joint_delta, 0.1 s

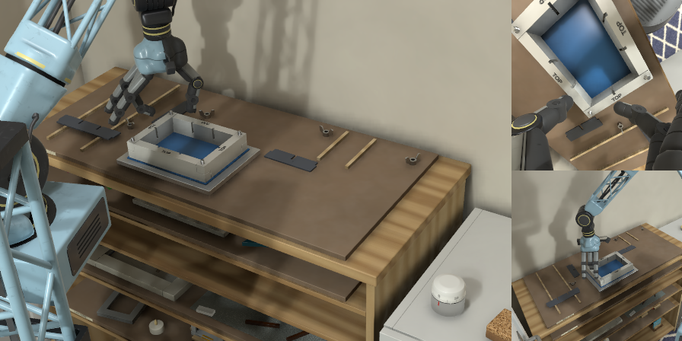R joints 30 46 39 105 -40 45 -90, 708 -15 106, -2 -1 -100, -52 85 0, 67, tips 0 -53 176, 30 125 156, 0 38 166, -30 125 157. Torso joints 631. Camera -851 -687 1010, 80 25 -54, 25 -97 -6

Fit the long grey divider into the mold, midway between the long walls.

R468516519485490514457488t500510490i500500500m500497495r500500500 T499
